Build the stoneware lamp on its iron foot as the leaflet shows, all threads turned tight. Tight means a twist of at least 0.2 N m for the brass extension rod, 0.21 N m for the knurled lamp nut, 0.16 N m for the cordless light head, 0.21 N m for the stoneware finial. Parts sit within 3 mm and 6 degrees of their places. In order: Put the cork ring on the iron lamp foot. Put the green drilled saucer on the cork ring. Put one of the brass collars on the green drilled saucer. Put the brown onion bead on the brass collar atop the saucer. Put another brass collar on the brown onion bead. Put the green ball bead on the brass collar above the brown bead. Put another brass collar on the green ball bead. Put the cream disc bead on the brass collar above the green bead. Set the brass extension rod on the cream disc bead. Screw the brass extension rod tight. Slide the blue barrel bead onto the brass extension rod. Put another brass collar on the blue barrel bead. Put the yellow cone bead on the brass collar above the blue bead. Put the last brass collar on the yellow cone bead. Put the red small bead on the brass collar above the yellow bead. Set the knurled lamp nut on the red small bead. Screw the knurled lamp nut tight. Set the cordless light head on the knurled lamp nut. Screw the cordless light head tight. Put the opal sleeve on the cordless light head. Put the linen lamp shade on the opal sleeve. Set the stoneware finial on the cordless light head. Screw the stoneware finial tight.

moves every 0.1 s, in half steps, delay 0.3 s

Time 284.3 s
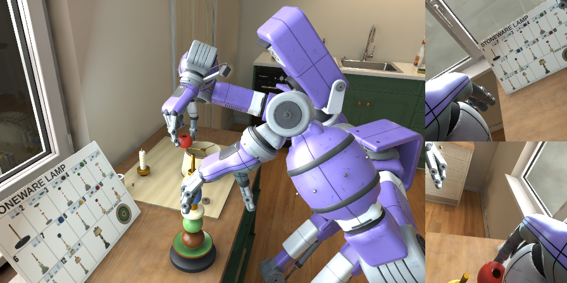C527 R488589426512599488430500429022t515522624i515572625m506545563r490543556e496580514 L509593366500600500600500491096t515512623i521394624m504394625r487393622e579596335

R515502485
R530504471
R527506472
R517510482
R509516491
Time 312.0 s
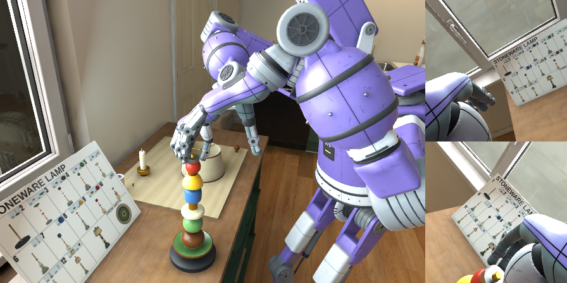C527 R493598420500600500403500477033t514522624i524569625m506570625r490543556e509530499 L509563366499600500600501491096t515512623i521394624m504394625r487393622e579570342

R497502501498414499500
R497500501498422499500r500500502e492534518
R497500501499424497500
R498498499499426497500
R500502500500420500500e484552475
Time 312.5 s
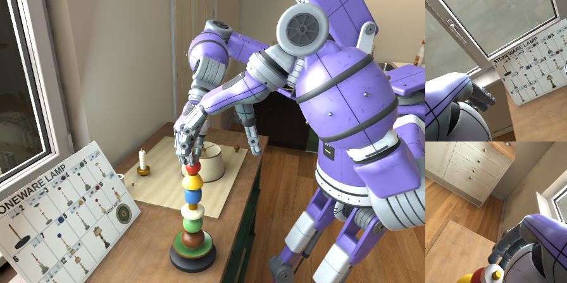C527 R494598420499600501462500407034t515522624i524571625m506571625r490540565e507538517 L509563366499600500600501491096t515512623i521394624m504394625r487393622e579569342

R500502500500406500500
R500500500500396500500
R500502500500390500500e492530404
R498502499500390500500
R498500499502388501500
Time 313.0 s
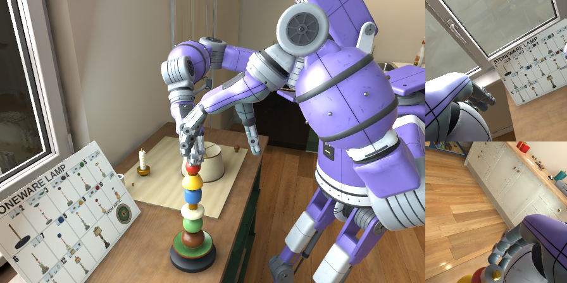C527 R494598421500600500537500407034t515522624i524571625m506571625r490540566e504551512 L509563366499600500600501491096t515512623i521394624m504394625r487393622e579569342

R500500500502402501500e522496386
R503500499502444501500
hold
hold
hold
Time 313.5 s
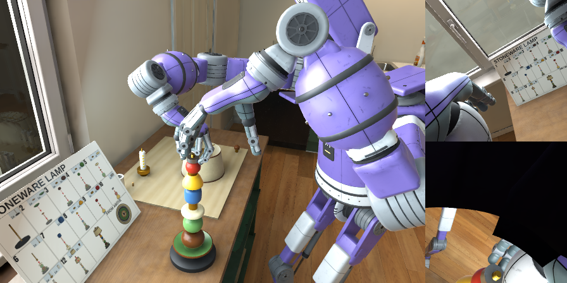C527 R493598420501600499598499481034t515522624i524571625m506571625r490540566e505556484 L509563366500600500600500491096t515512623i521394624m504394625r487393622e579569342

hold
Rt500501500i500499500m500499500
R498500499502502501500t500505500i500495500m500495500
R497500501500504500500
R499500502500506500500t500505500i500495500m500495500
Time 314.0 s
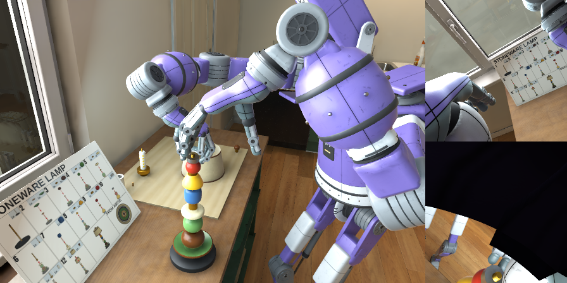C527 R494598421501600499599499489034t515522624i524571625m506571625r490540566e506556481 L509563366500600500600500491096t515512623i521394624m504394625r487393622e579569342

R500500500500510500500t500499500i500495500m501500500
R500500500500520500500t501504499i499498499m500497499
R500500500500554500500t501510498i499496499m500495498r500500497
R500500500500590500500t501511498i499497499e484496603
R499500502500608500500i499496499r500500497
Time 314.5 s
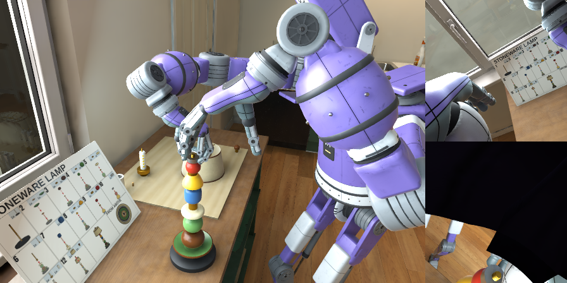C527 R494598420500600500599500484027t515525625i524566626m506568626r490540566e505556482 L509563366499600500600501491096t515512623i521394624m504394625r487393622e579569342

R500500500498610499500t501511497i499494498m500495498r500500497e501476613
R500500500498608499500t502512497i499493498m500493498
R500500500498604499500t502513496r500500497e516446573
R501500498497594501500r500501497
R501500498497582501500e522430522
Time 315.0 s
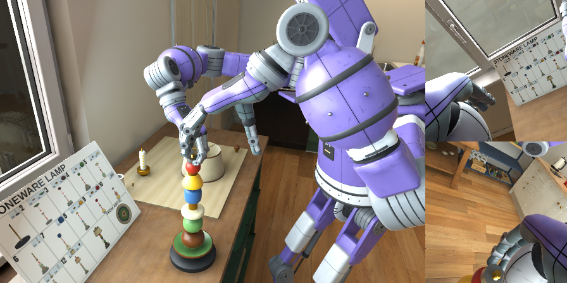C527 R494598420500600501558501418025t515527624i524566625m506567625r490540562e503553506 L509563366499600500600501491096t515512623i521394624m504394625r487393622e579569342

R500498500498576499500r500501498
R498500499498576499500
R499500497500574500500t502513497r500501498e515454474
R501500498500578500500e501484469
R499500497500592500500
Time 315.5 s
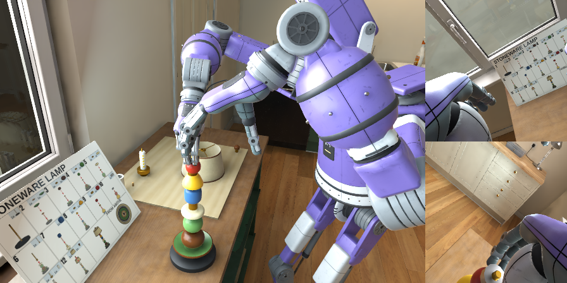C527 R494598420500600500475500403024t515527624i524566625m506566625r490541558e508536517 L509563366499600500600501491096t515512623i521394624m504394625r487393622e579569342

R498500499500600500500
R498500499500608500500e513472407
R498500499500610500500
R498500499502610501500e520490394
R498500499503612499500
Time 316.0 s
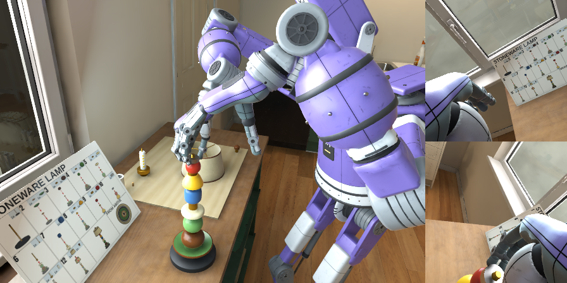C527 R494598420500600500413500450024t515527624i524566625m506566625r490542556e510528505 L509563366500600500600500491096t515512623i521394624m504394625r487393622e579569342

R498500499501610498500e520514406
R498500499501602498500t503515496i499496499r500501500
R500500500503564499500
R500500500502524501500
hold
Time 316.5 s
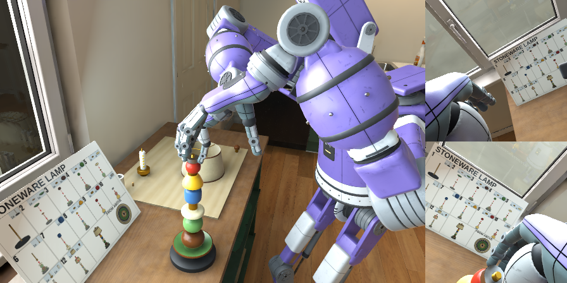C527 R493598420500600499413501550025t514526624i524565625m506566625r490542556e515526479 L509563366499600500600501491096t515512623i521394624m504394625r487393622e579569342

hold
R498500499499498497500t503511497i499496499m500496498
R498500499499496497500t501504500i500499500m500499500
R498500499501492498500t500499500i500501500m500501500
R500500500501482498500t500499500i500501500
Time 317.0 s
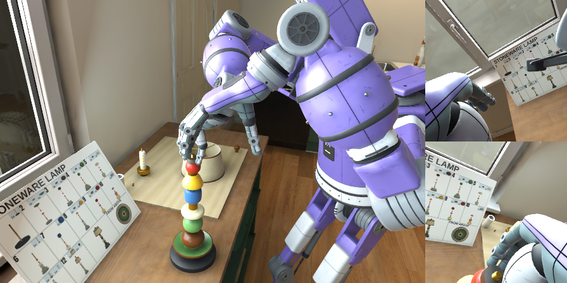C527 R493598420499600500431499572025t514526624i524565625m506566625r490543556e517529473 L509563366499600500600501491096t515512623i521394624m504394625r487393622e578570342

R500500500501446498500t500499500i500502500m500502500e494482540
R500500500501410498500t500498500i500503500m500502500
R502500501500394500500t500498500i500503500m500503500e482486586
R503502502498390499500t500498499m500502500
R502500501499390497500t500499500e482506602
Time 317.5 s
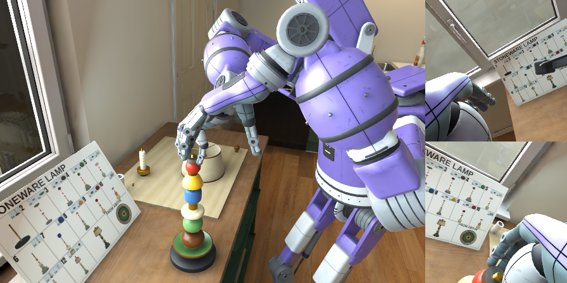C527 R493598420500600500417500556029t514524624i524567625m506568625r490543556e516527477 L509563366500600500600500491096t515512623i521394624m504394625r487393622e579569342

R502500501501390498500t500501500i500501500m500501500r500498504
R502500501500392500500t501501500i500501500r500499505
R502502501498400499500i500501500r500499505e488534578
R499500502498408499500i500501500r500499505
R499500502498414499500r500499505
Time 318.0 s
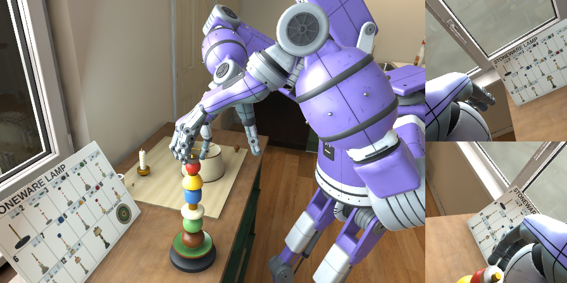C527 R493598420500600501410500457034t514521624i524570625m506571626r490543557e511527503 L509563366499600500600501491096t515512623i521394624m504394625r487393622e579569342

R498500499498420499500
R498500499499422497500
R497500501499422497500
R499502502498420499500
R500502500500408500500
